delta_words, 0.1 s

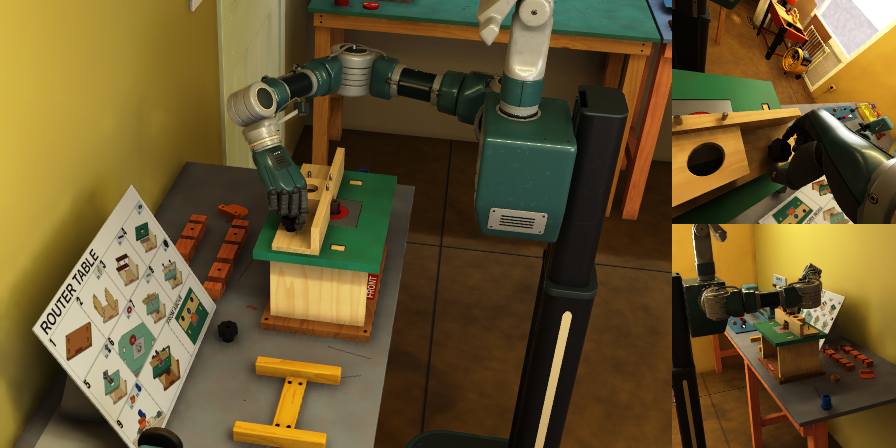R -57 935 1461, 0 100 0, 59 0 -81, 28, tips 15 17 124, 15 78 125, 7 43 74, -10 41 66, -22 39 59. Base. Camera 1172, 2 55 84, 100 -3 0

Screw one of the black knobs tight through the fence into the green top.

R right 3 near 1 tipaway 0 close 1t500500500i500499500m500500500r500500499l500500500
